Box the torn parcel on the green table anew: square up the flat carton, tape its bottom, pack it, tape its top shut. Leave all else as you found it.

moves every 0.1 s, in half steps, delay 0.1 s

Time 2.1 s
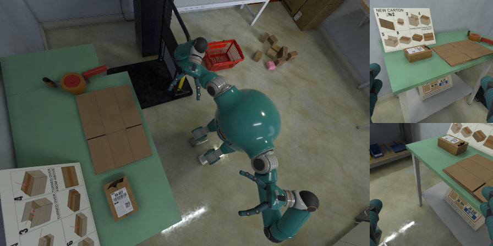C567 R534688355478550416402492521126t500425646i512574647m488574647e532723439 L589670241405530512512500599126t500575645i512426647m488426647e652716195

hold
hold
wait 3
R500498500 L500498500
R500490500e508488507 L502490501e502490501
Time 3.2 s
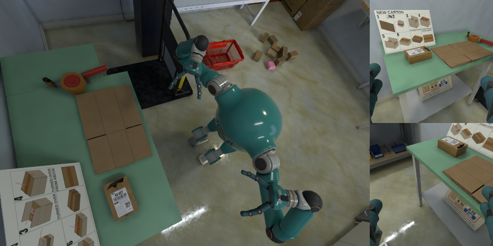C567 R534683355478550416402492521126t500425646i512574647m488574647e534718441 L589666241405530512512500599126t500575645i512426647m488426647e653712195

R500446500e512442511 L502446501499500502500e508448502
R500448500e508444509 L502448501e508450502
R500456500e508452507 L500456500e508456502
R500462500e508460507 L500462500e505462503
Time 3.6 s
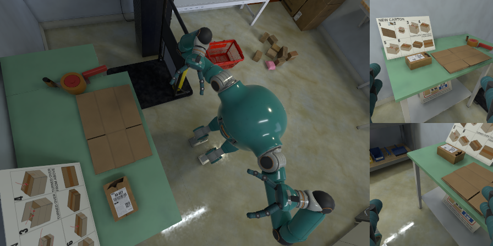C567 R534671355478550416402491520126t500425646i512574647m488574647e537704443 L590654241405529511512501599126t500575645i512426647m488426647e655699196

R500464500e507462504 L500464500e503464502
R500462500e507462504 L500462500e503464502
R500460500e509458505 L500460500e505462503
R500456500e508454507 L500456500e505458503
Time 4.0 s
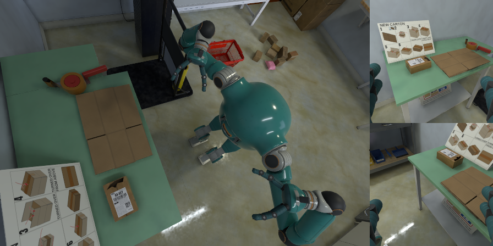C567 R534663355478550416402491520126t500425646i512574647m488574647e539695444 L590645241405529511512501599126t500575645i512426647m488426647e656691197

R502458501e508456507 L502458501e503460502
R502460501e507460504 L502460501e505462503
R500458500e509456505 L500458500e504460505
R500452500499500502500e510450506 L500452500e506454506
